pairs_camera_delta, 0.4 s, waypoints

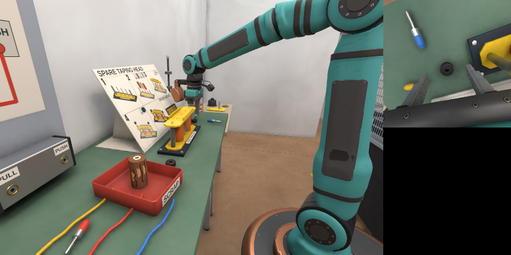R 12 -63 918, 0 94 34, -35 32 -88, 72. Camera 303, 0 -94 -35

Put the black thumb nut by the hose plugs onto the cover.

position x=-1 y=+26 z=+10 rotation rx=+0.4 ry=-0.3 rz=-0.3
